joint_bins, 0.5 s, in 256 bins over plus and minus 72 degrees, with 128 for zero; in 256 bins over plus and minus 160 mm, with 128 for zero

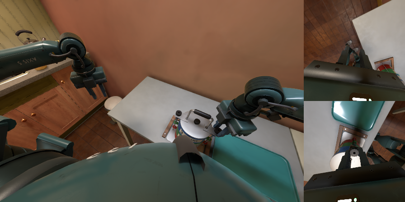R joints 81 55 -85 128 -95 92 146, 348 -189 186, 0 0 -100, -96 -29 0, 26. L joints 96 80 -90 123 -86 94 -98, 354 338 237, 0 0 -100, 61 -79 0, 33. Torso joints 491. Base. Head 16 49. Camera 105 21 566, 63 18 -75, 27 -96 0

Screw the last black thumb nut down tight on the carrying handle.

133 128 124 128 131 127 157 96 129 128 129 128 129 129 128 76 124 128 128 128 128 128
